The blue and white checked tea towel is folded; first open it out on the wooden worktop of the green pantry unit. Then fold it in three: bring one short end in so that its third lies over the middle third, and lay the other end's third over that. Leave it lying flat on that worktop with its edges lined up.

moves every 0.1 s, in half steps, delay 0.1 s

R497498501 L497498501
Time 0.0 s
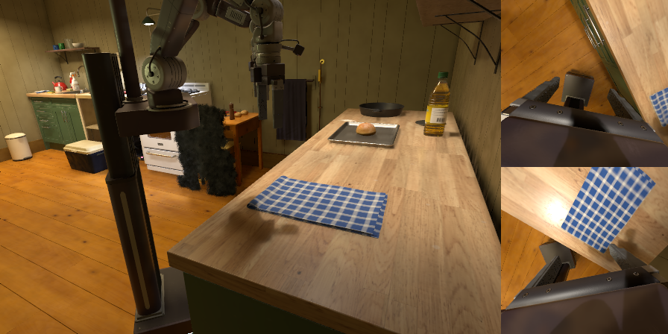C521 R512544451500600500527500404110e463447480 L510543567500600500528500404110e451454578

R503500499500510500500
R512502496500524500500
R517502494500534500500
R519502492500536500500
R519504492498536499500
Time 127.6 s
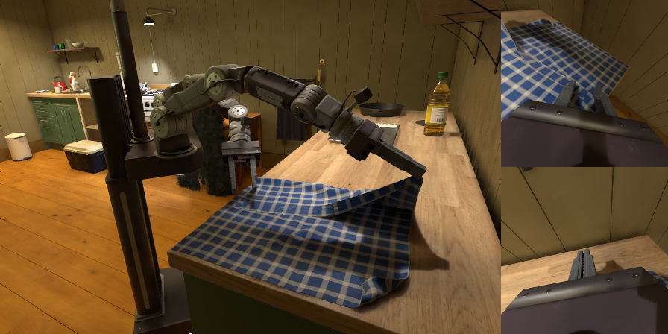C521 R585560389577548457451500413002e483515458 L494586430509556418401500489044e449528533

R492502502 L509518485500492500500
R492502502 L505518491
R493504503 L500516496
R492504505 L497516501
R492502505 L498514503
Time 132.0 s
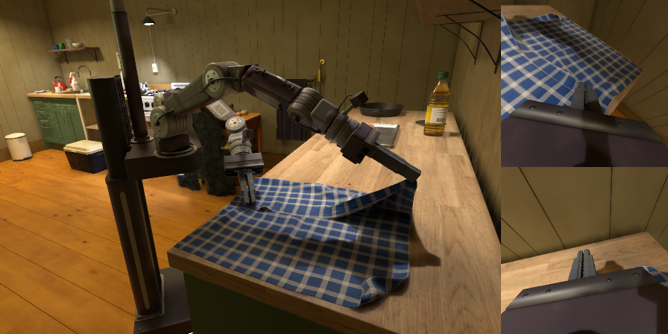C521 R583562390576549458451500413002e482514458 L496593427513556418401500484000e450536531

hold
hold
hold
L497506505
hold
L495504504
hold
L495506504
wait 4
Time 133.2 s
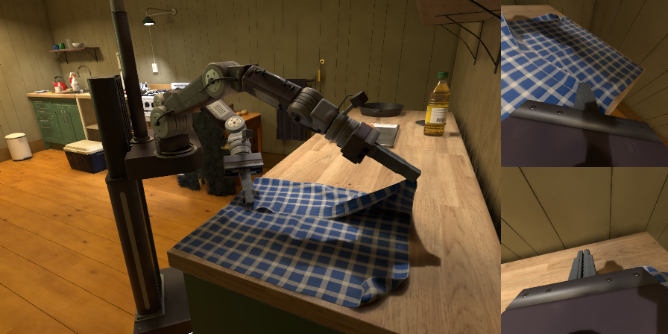C521 R583562390576549458451501413002e482514458 L496593427513556418401500484000e450536531

hold
L495504504
hold
hold
L497506505500502500500
hold
L495504504
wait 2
L495506504
hold
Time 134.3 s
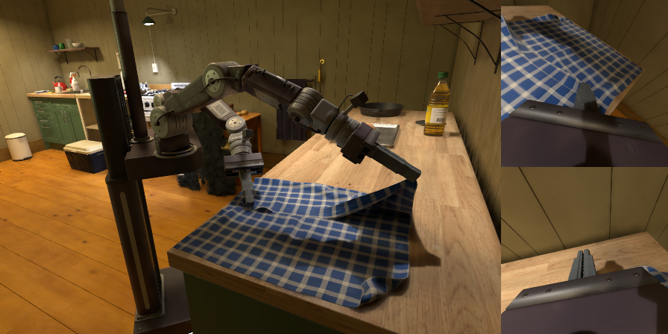C521 R583562390576549458451501413002e482514458 L496593427513556418401500485000e450536531

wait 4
L495504504
hold
hold
L498494503
L497490505502500501522
L494490510
L494492515500500500536
hold
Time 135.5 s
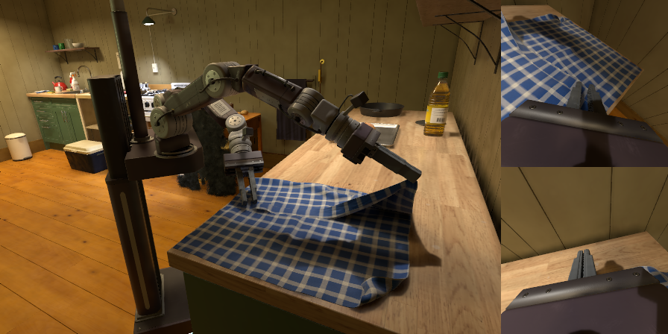C521 R583562390576549458451501413002e482514458 L496592428512557418401500485036e450533532

L496498507
hold
hold
L494492506498498499496
L491488511
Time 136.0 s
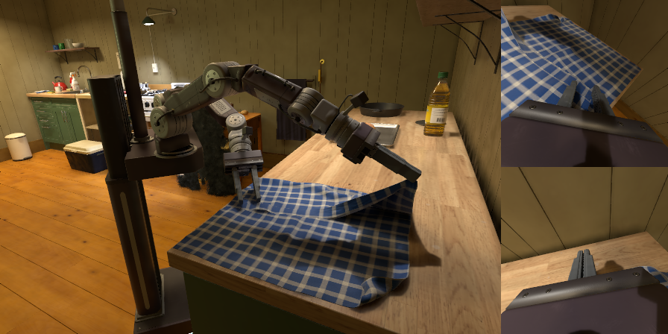C521 R583562390576549458451501413002e482514458 L496591429513556418401500484036e449531532

L486492520498502499500
L485500526500504500496
L489502519
L495502509500500500496
L496508502
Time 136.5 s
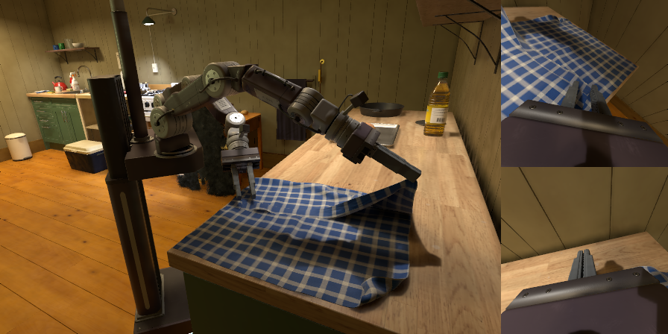C521 R583562390576549458451500413002e482514458 L494591432512556418401500486024e449525534

L496514502500500500496
L496510502
L498502503500500500496
hold
L498498503500500500496
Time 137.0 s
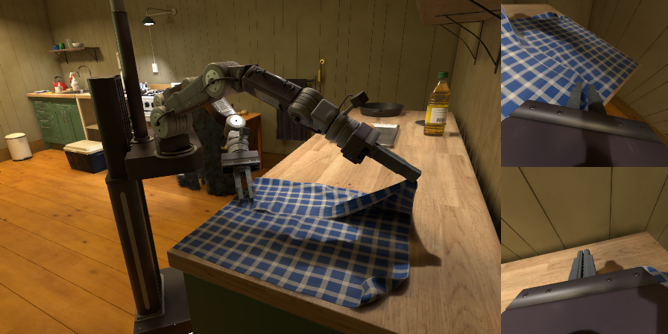C521 R583562390576549458451500413002e482514458 L494593432512556418401500486016e449527533

hold
L496500502500500500497
hold
L496502502500500500497
hold
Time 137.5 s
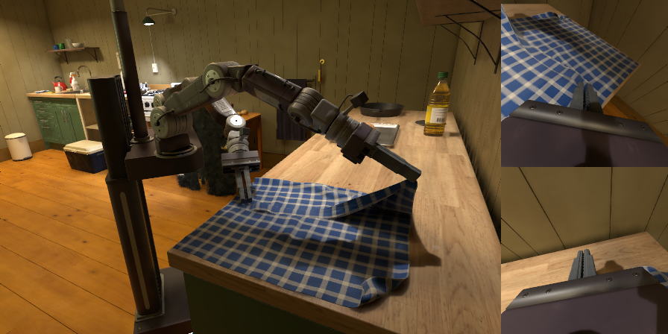C521 R583562390576549458451500413002e482514458 L494593432512556418401500486000e449527533

L496504502500500500507
L491504504
L483502506
L478502506
L479502504
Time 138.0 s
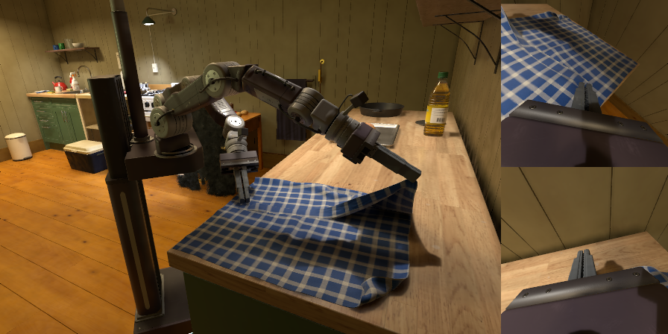C521 R583562390576549458451500413002e482514458 L491593433512556418401500485004e448525533

L484502504
L491502504
hold
hold
R502498489497504498500
R505502475496506495500
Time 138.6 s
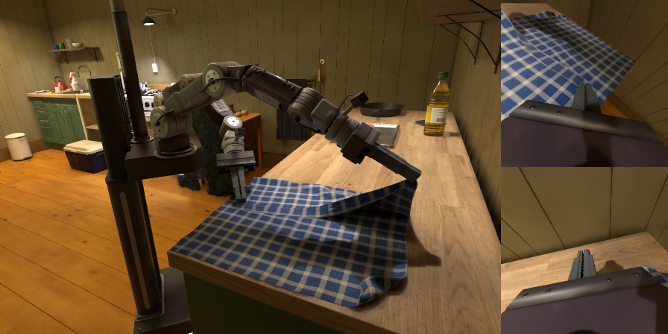C521 R583562390576549457451500413002e482515457 L490593433512556418401500486004e448524533

R502518466498506496500
R493534461498506499500
R490544462500506500500 L496504502
R490548466500506500500
R491552469500506500500 L496502502
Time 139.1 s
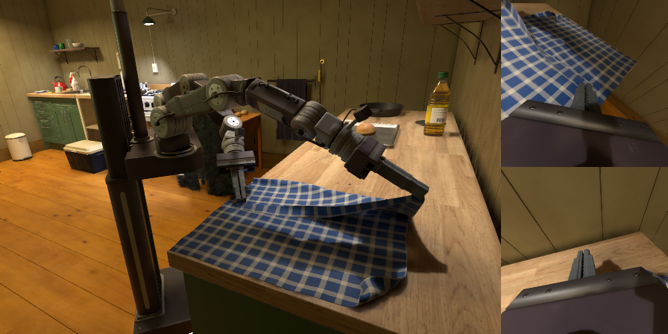C521 R583570380575547453447500415002e484526452 L490593433512556418401500486004e448524533

R490554473498506499500
R490552478
R490548485500504500500
R490544489500506500500
R491538495500506500500
